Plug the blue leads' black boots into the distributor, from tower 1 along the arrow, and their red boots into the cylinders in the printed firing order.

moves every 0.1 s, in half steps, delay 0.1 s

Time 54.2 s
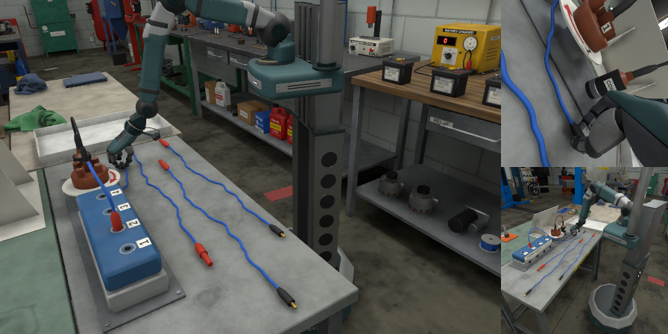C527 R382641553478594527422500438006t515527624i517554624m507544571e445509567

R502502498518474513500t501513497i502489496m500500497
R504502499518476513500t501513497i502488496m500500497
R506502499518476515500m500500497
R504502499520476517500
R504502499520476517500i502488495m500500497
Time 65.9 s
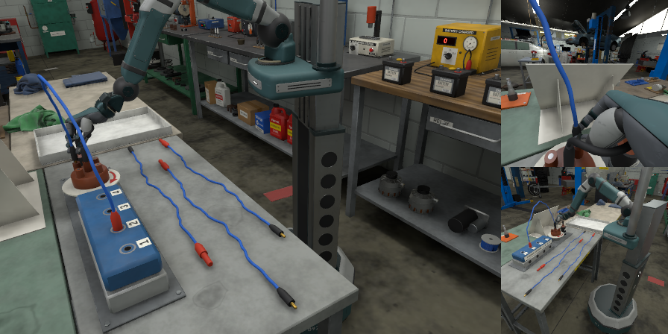C527 R369602504480578440403490520004t512530624i516554626m507545563e456496555

R500508500
R500510500
hold
hold
R500496500
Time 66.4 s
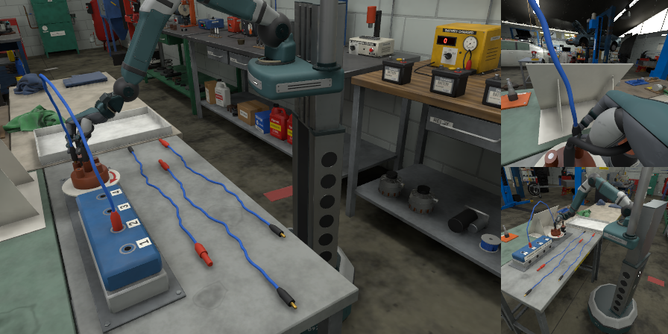C527 R369603503480577440403490520004t513530624i516554626m507545563e456497555

R502486500
R500484500
R500488502
R502492502
hold
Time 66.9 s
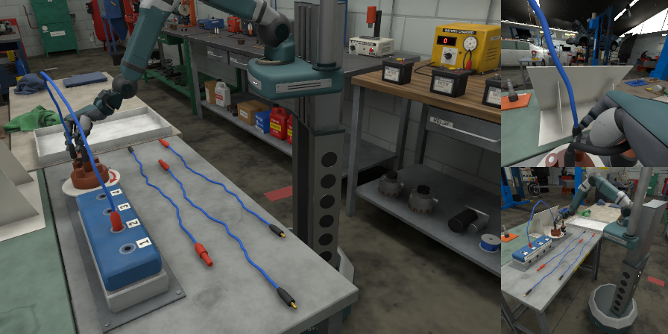C527 R369600503480578440403490520004t512530624i516554626m507545563e457495555

hold
hold
hold
hold
hold
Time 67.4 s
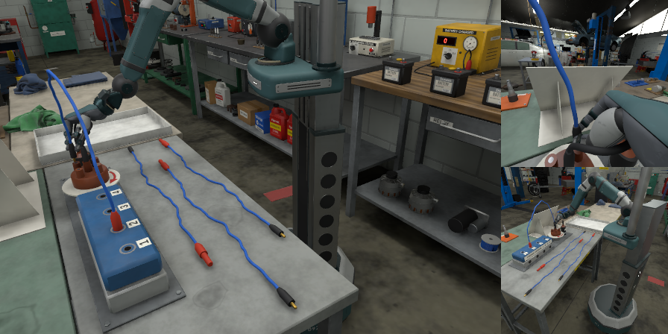C527 R369600503480578440403490520004t512530624i516554626m507545563e457494555

hold
hold
hold
R504496503495504495500
R505498505492508489500
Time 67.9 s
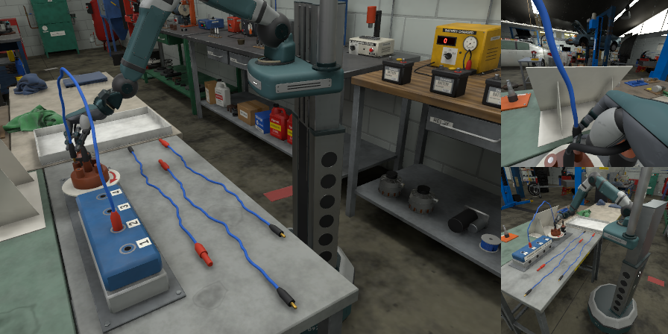C527 R369600504480578440403491521004t512530624i516554626m507545563e457495555

R506504503493508491500
R504506501
R504508499
R504510499
R505508497
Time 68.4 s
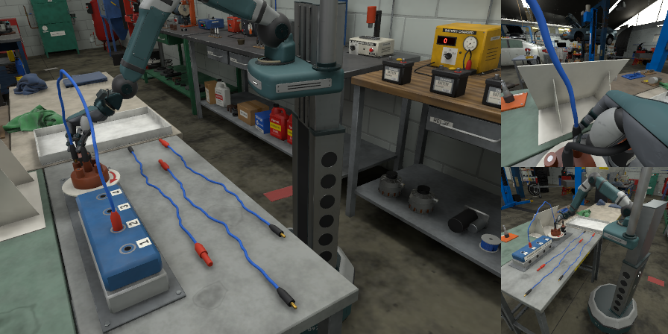C527 R369602505481576438403496525004t512530624i516554626m507545563e456495555

hold
hold
hold
R502510498t507534486i507465481
R500518500t508538483i508461477
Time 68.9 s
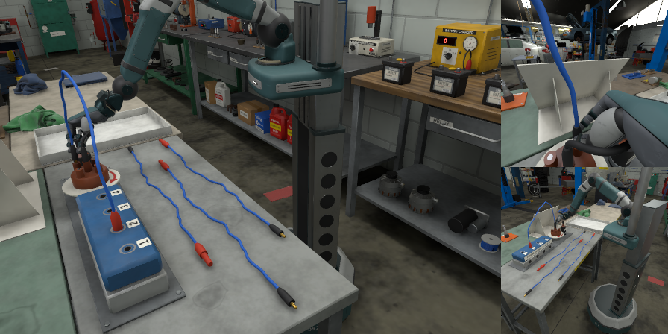C527 R369603505481576438403496525004t512530624i517554626m507545563e456496555

R502524500t508539482i508461476
R504528499
R507532497i508461476
R505538497
hold
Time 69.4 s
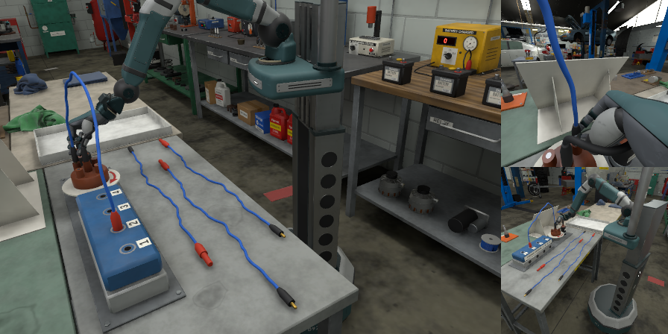C527 R369605505480576438403495525003t513530625i517553626m507545563e455498555

R505532497
R503518496
R500502498
R500498498
R500496498
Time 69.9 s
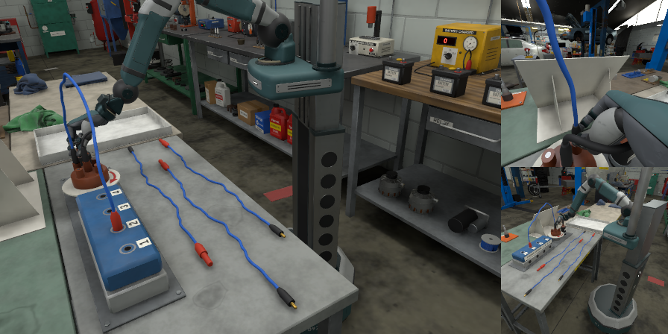C527 R369605505481576438403496525004t513530625i517553626m507545563e455498555

hold
hold
hold
hold
hold
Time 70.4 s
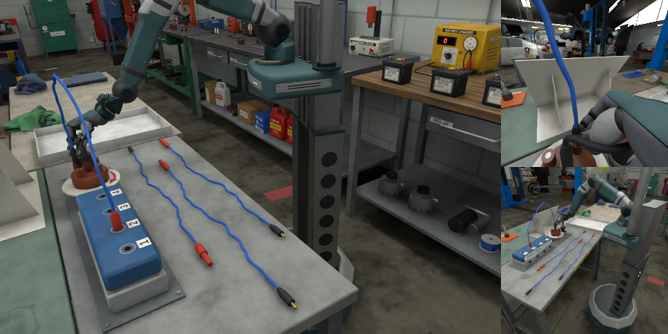C527 R369605505481577438403497525004t513530625i517553626m507545563e455498555

hold
Rt506537484i507465480m500500501
R502500498t504522493i503483492m500499505
Rt503504499i500505499m500499509
Rt503497500i498516500m499501507
Rt503496500i498514499m499500506
Rt502495500i498511499m500499504
Ri499503500
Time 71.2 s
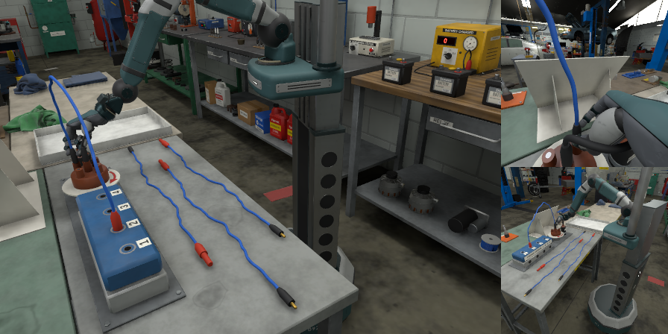C527 R369605505481576438403496525009t514529624i516562626m506545571e455498555

R502502498i500499500
hold
hold
hold
hold
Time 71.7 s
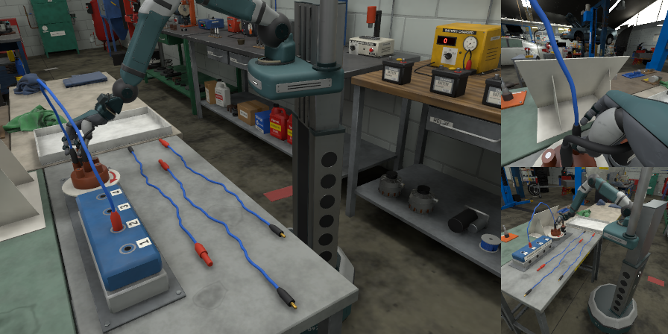C527 R369605505481577438403496525014t516526624i515567625m507543574e455498555

R502494500
R501480504
R501464508498502502500
R502450512t499500500
R504438515500502500500
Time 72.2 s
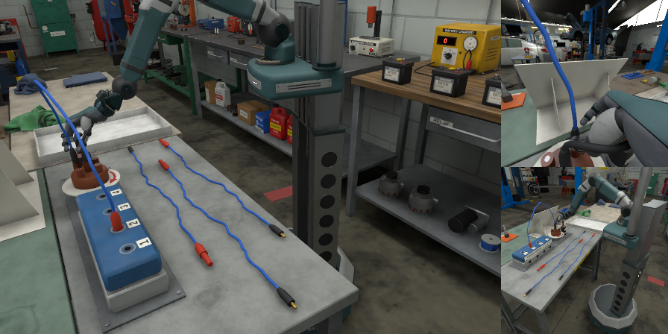C527 R369601506481576439403496526013t516526624i515567625m507543574e456495556

R506434513500502500500
R507438509
R507454507
R502474502
hold
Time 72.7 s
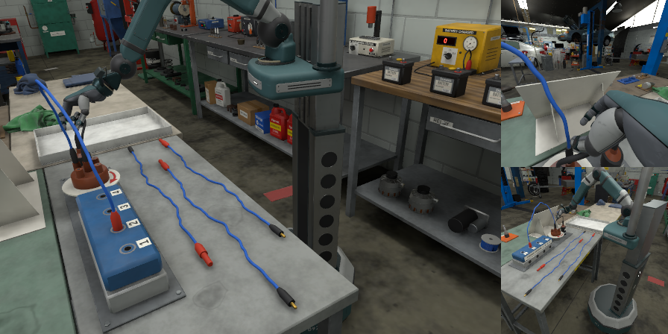C527 R369587509479576439404496527013t515527624i515567625m507543574e462485560

R500498500
hold
hold
R503484507498502500500t499486500i500512500
R508466515t499483499
R518448527500504500500t499483499
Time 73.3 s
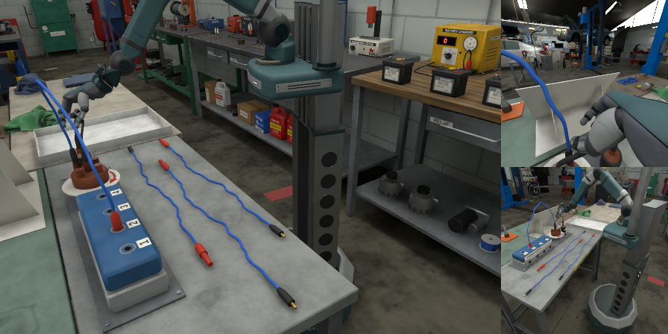C527 R369584510479576439404496528016t515525624i515569626m507543574e464483561

R533442537498504500500t500488499
R554458548498506502500t501498500
R571480555t501504501
R579492558500504500500t501506501
R583496554498506500500
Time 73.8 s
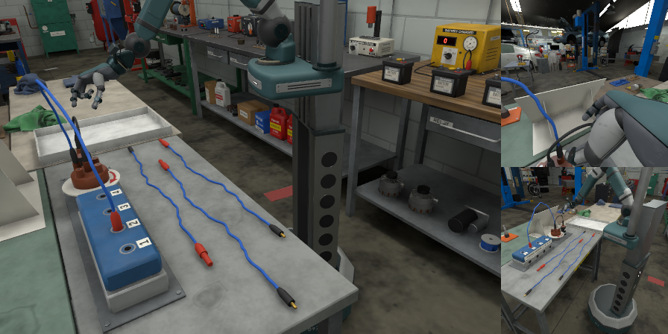C527 R381573521476575439405496532036t515509624i515579625m507543574e475470568

R592500546
R598502532498500500500
R599506502498494500500
R595512469498486500500
R585518441498480500500
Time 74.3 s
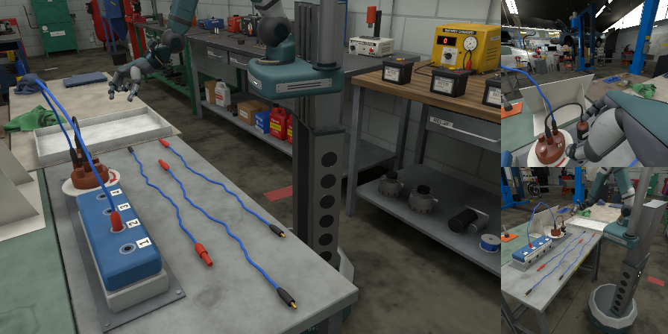C527 R405573531475574437406496533032t516514625i515579625m507543574e488462573

R576518424498478500500
R571518415498476500500
R569520413498474500500
R567522411498474500500
R566524408498476500500
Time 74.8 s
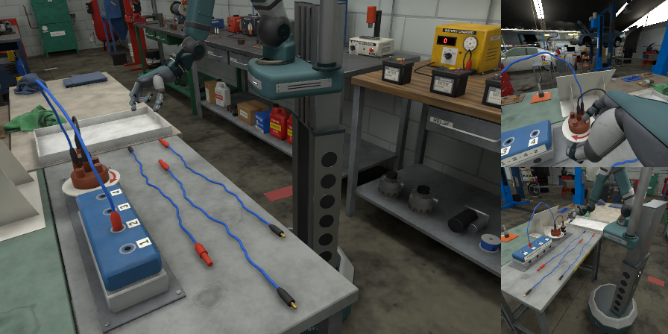C527 R426578512487573433401495514032t516514625i515579625m507543574e491462565

R564526408496476499500
R564530408498476500500
R561536410498476498500
R557538409498478500500
R555540409498478500500
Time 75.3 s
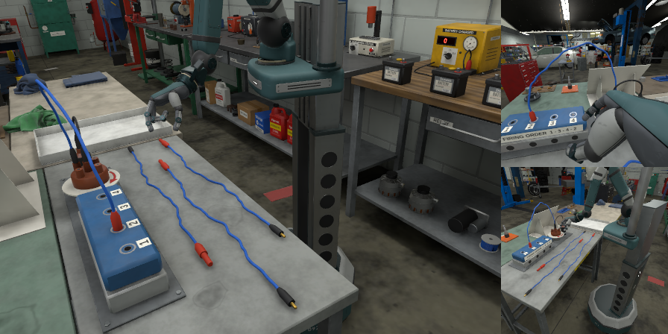C527 R443585489503572430400496492032t516514625i515579625m507543574e490468551

R553544409498480500500
R551546410496482499500
R549550410496482499500
R547550410498482500500
R547550412498484498500
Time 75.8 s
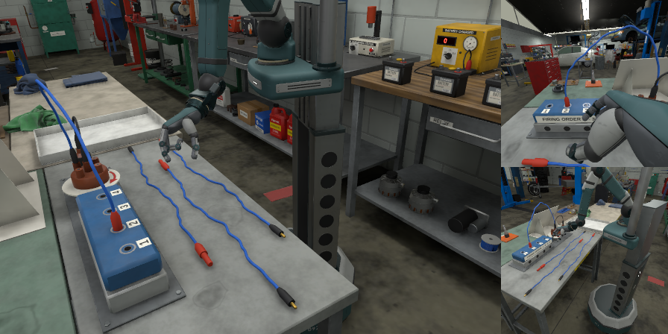C527 R457597466516570431404496474032t516514625i515579625m507543574e490480534

R545554413498486498500
R542560419498486500500
R536574428498488500500
R530584444498490500500
R519588464
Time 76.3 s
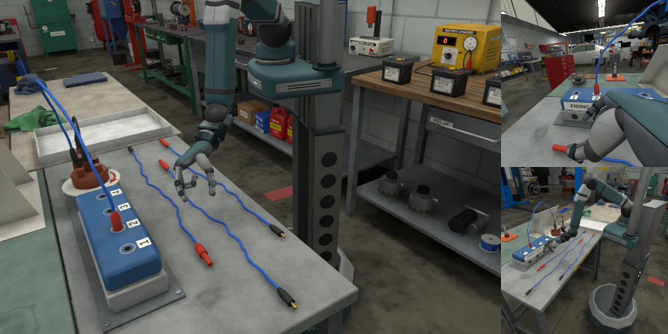C527 R469613444526569433408496461032t516514625i515579625m507543574e492497518

R509582481
R503560492
R500536500
R500520502500500500500
R498510502
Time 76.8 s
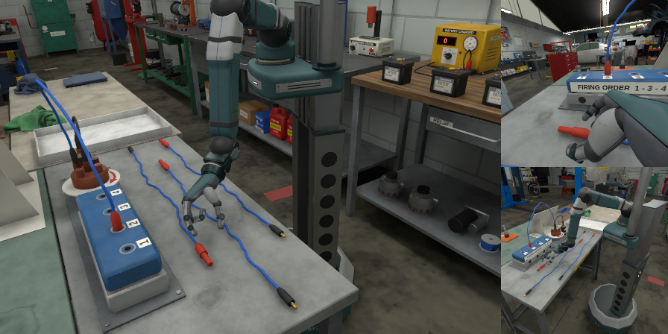C527 R472631438528569433409496459032t516514625i515579625m507543574e492514511

R498504500
R500502500
hold
hold
hold
R493506491502498502500t500504500i500495500
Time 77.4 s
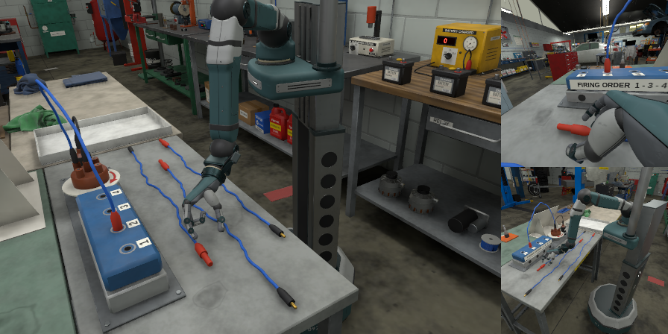C527 R472633438528569433409496459032t516514625i515579625m507543574e492516511

R486512482505496507500
R481522475507494507500i500495500
R481530475509494507500t499504500i500495500
R488530484t499504500i500495500
R495526495t500504500i500495500
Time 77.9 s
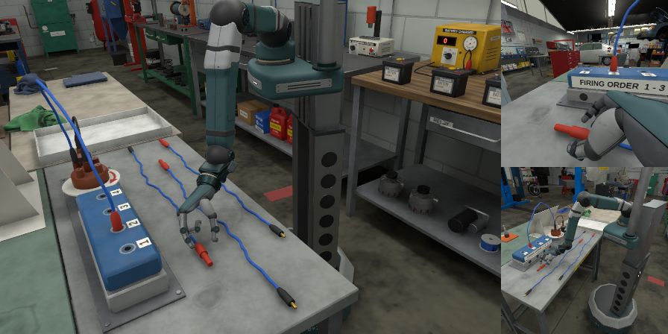C527 R469637434527573437411494456026t516517625i515574625m507543574e491521510

R498516502t500505500i500495500
R498504502t500505500i500495500
Rt499505500i500495500
Rt499505500i500494500
Rt499505500i500494500
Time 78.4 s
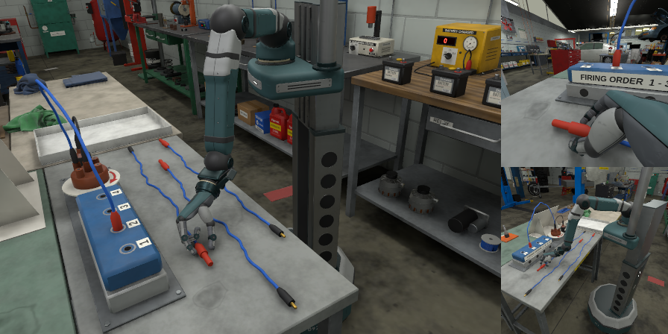C527 R468641433526574438411494455016t516523625i515567626m507543574e490524509

Rt499506500i500500499
Rt499506500i500502500
R498498500t499503500
R497484504t500510497i502487497m500500499
R495466509500500502500t502520492i504476491m500500497
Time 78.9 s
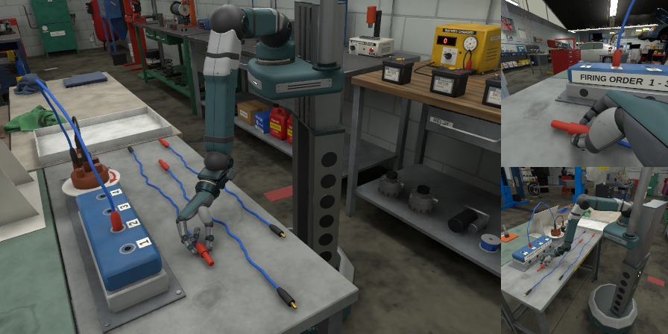C527 R468641433526574438411494455008t516530625i515565626m507543574e490524509

R492442515501500504500t501517494i503479493
R493424517503498507500t501513496i502486496m500500497
R500420514506490515500i501487496m500500497
R505426509509484523500t501514495i501487496m500500497
R510440501510480526500t501513496i501489496m500500497
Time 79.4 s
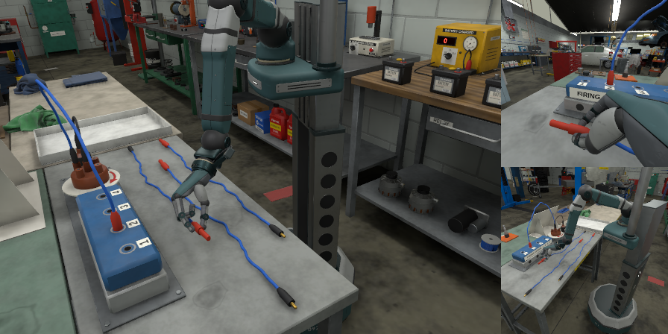C527 R466626437523577441413489452004t516532624i517559625m507543570e491509513

R512456498512478528500m500500497
R513464496512478528500i502488496m500500497
R512464498510478528500m500500497
R514466498510478528500
R514466498510478528500m500501497
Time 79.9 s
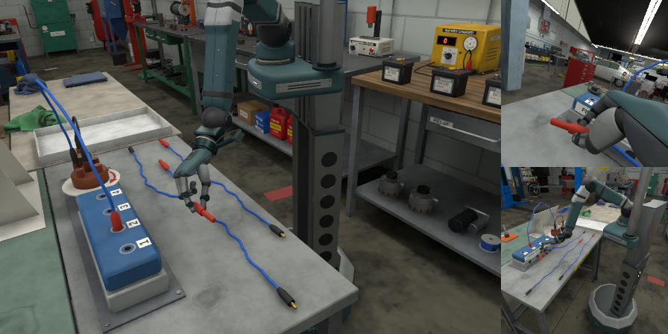C527 R468613437512587453429474434003t516533624i516559625m507544566e494497518

R512466498510478526500
R512466498510478526500
R514466498508478527500
R512466498508478527500
R510468497510478528500
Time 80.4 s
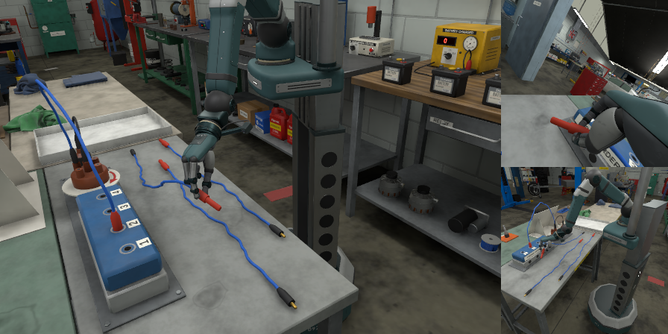C527 R471605437499592462450466420004t516533624i516559625m507545563e498489521

R511470495510478528500
R511470493508478527500
R509470495508478527500
R505470495508478527500
R503472492510480528500
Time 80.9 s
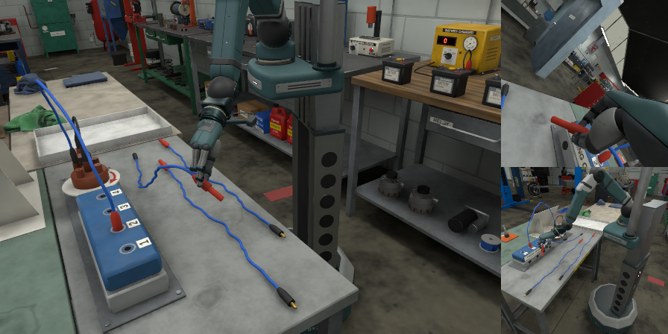C527 R473597436482593468477464410004t516533624i516559625m507545563e502483525

R501472490510480528500
R499474490508480529500
R498476488508480529500
R496476485508480529500
R492478485508480529500
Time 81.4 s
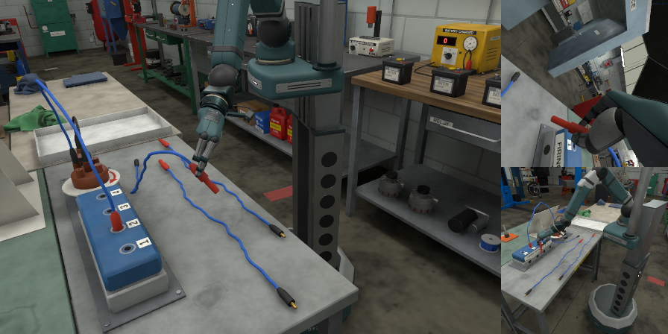C527 R473589433461587470507470405004t516533624i516559625m507545563e504480527

R488480484508480529500
R484480482508482529500
R483482479508482529500
R479484477508482531500
R473488474510482532500
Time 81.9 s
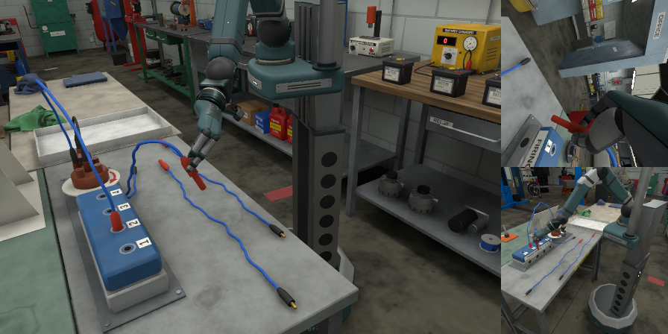C527 R469583428444576468531483406004t517533624i516559625m507545563e504480527

R456498465510486530500
R442508455508490527500
R436520454505496519500
R435526458501502508500t499515495i503485495
R440528465500506502500t499518493i503482493
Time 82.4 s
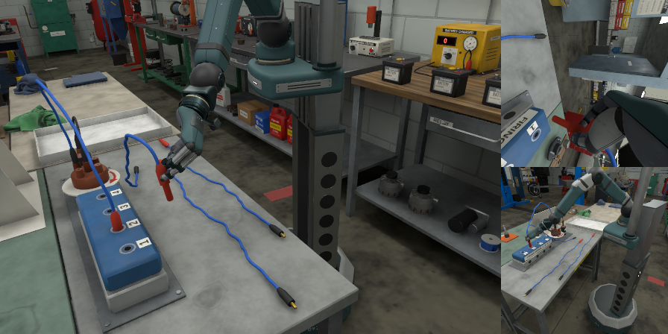C527 R456583418430563466544500410004t517533624i516559625m507545563e500488522

R446528468500506502500t499521492i503479491
R450526471500506500500t500524490i504477489
R454524471t500526489i505474488m500501500
R463520479500504502500t500527488i505474487
R474514486i505474487
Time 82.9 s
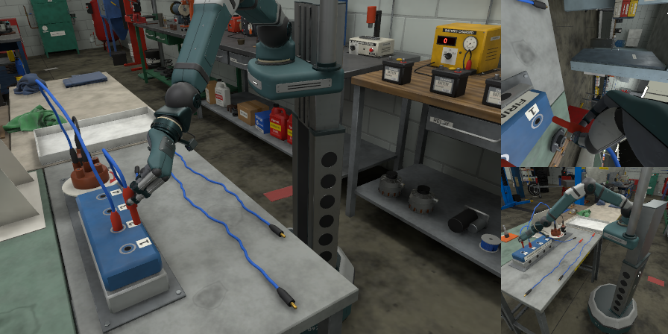C527 R441591409428563470539500408002t517534623i516558625m507545563e493502516

R487506492498502500500t499524490i504476489
R494502497t498516494i502483493m500500499
R496500499t498510497i502489496
Ri502489496
hold
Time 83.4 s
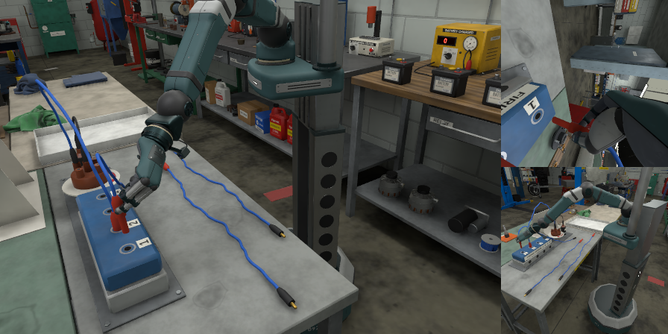C527 R437593407427562470538500407003t517533624i516558625m507545562e491507514

Rt498512496
hold
hold
R500514498506498503500
R498530498509496505500
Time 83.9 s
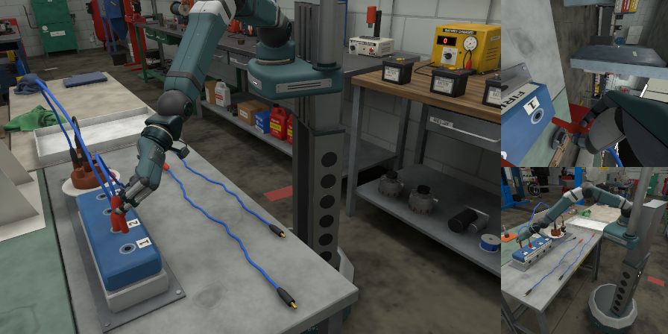C527 R437593407427562470538500407004t516532624i516559625m507545562e491507514

R498534498507496505500
R498526498504498503500
R500516500
R500508502
R500504500
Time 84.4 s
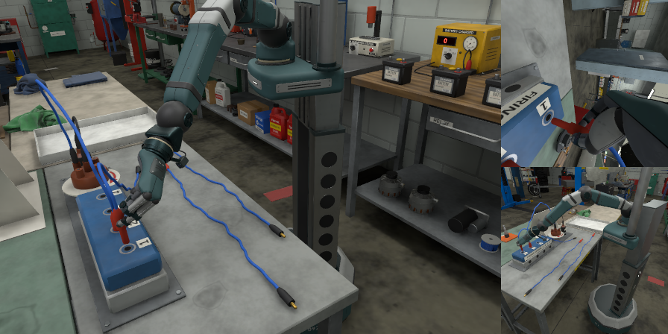C527 R436600406427562471540505409005t516532624i516559625m507545562e490512512

hold
hold
hold
hold
R502502500
R502506498
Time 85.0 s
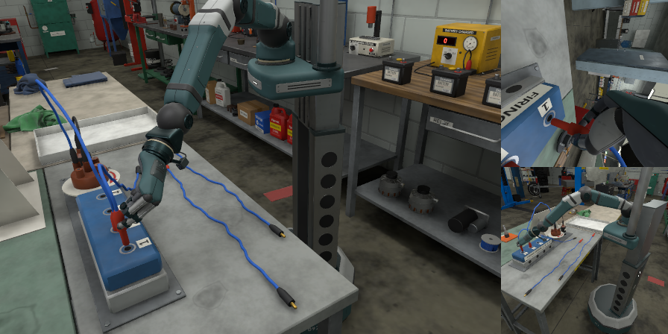C527 R436601406427562471540505409007t516530624i516560625m507545562e490513512

R502510498
R500510500
R500512500
R500512500
R500508500
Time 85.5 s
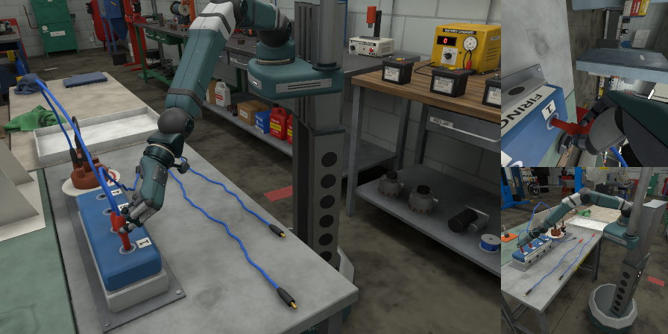C527 R437604406427562471540505409007t516530624i516560625m507545562e490515512

Rt500518494i502484494m500500501
Rt500516495i502485495
Rt500519494i503482494
R500500502t500517495i503484495
R501508504t500518494i503482494
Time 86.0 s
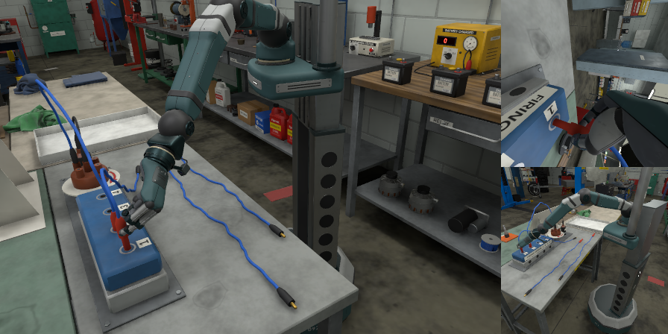C527 R437604406427562471540505409007t516531624i515561625m507545563e490516511

R501518508t501520493i504480492
R501524508t501524491i504475490
R499526506t501528489i505472487
R499530506502500500500t501531486i504469484
R499536506t502535484i504465481
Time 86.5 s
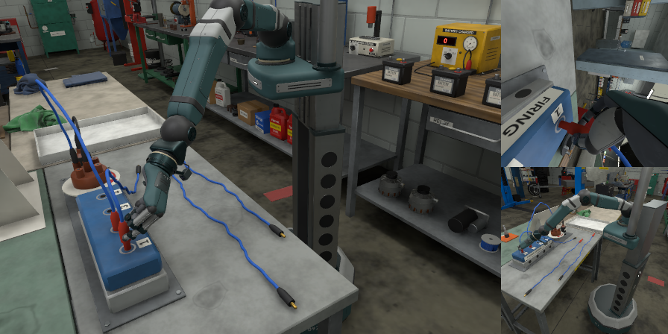C527 R437607406426561471540504409006t516531624i518561626m507545563e490517511

R499534506t504538481i507462478
R499540508
R497546506
R497542506t506537481
R499528506
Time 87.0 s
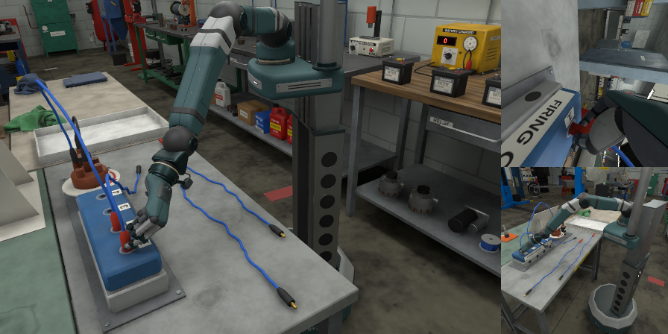C527 R437614406426561470540504409006t514532624i515561625m507545563e489522510

R499526506
R499512504
R500498502
R500494502
R500494502
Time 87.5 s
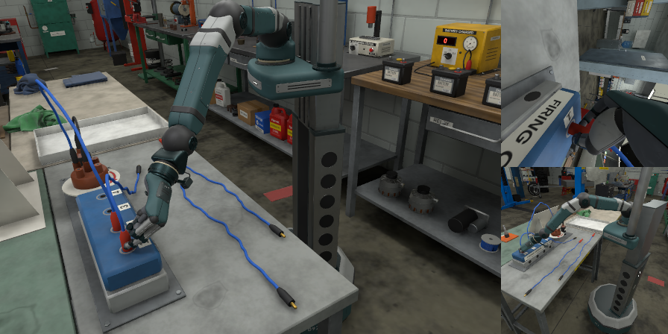C527 R437613406427561471540505409006t515532624i516560625m507545563e489522510

R500494502
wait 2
R500496502t501521493i503480492
R500498502t499500500i500499500
Rt500498500i500502500
R500496502t500496500i500504500
R503482505t500491499i500510499m500500502
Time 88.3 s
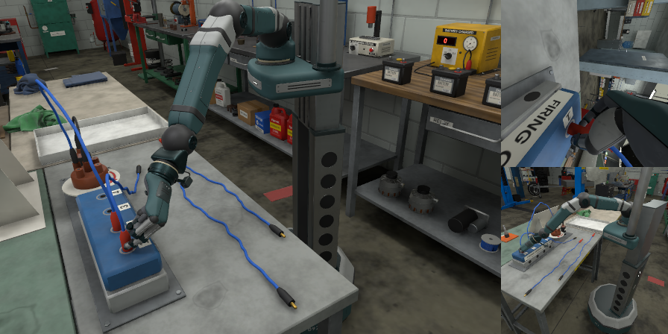C527 R437613406427562471540505409009t516529625i515562626m507545563e490521510

R509464505500498500500t500482499i500520499m500498506
R517444508t500486500i500515500m499500506
R521432511500498500500t500492500m499500506
R523424511500498500500t500499500i500501500m499500506
R525422512500498500500
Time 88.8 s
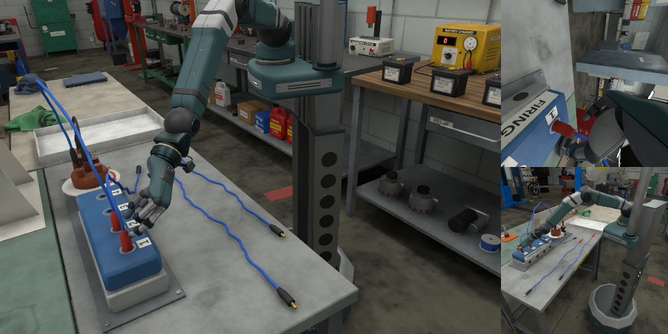C527 R441602408427561470542505409034t516513624i515580625m506545569e492510512

R536418517500498498500m500499503
R549420523501498494500
R566432534501498490500
R578450546502500486500
R581466556503502480500
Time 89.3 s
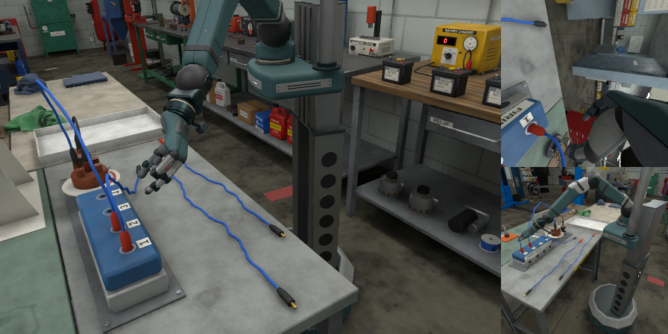C527 R453581413430564468544504410032t516514624i515579625m506544574e499490520

R576476565503506478500
R549486582501512476500
R516494597501520476500
R486502601503524478500
R464508600503528480500
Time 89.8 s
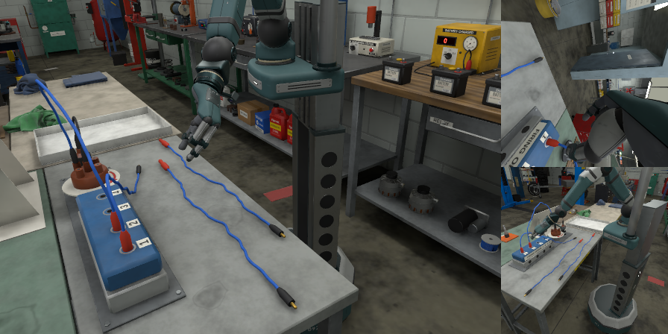C527 R468576434441577474536496407032t516514624i515579625m506544574e506473534

R452512598501530480500
R450512598501530482500
R447510600501532482500
R447510600501532482500
R446512595500532484500
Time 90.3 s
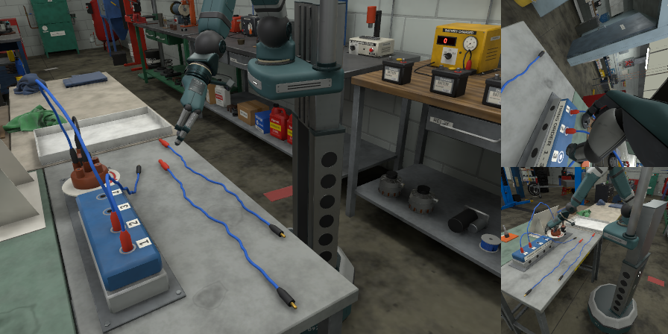C527 R458578461451587489509492401032t516514624i515579625m506544574e503466546

R444512593500534484500
R445514591498536484500
R445514589498534486500
R445516587498534488500
R445518585498536488500
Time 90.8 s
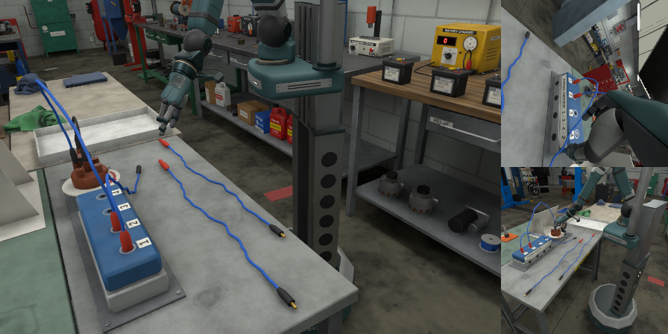C527 R445582486464593501476492403032t516514624i515579625m506544574e499463555

R444518581496536487500
R442518579496536487500
R442520579498534488500
R443522577498534488500
R441524574495536489500
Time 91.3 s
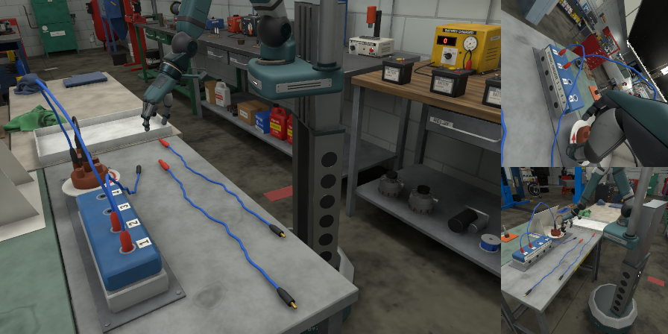C527 R432587507477597508445494417032t516514624i515579625m506544574e492463560

R441524574493536491500
R441524576493536491500
R443524577495536489500
R443524577495534489500
R441524576493534491500
